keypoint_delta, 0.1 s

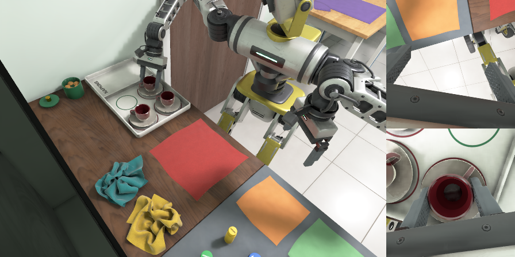R -148 703 837, -15 91 -39, -94 0 35, 57. L 306 528 408, 0 100 0, -21 0 98, 110. Base. Camera 750, 4 76 65, 100 -5 0

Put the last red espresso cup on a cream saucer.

R499501499520500495484500509 L500500500 B500500500
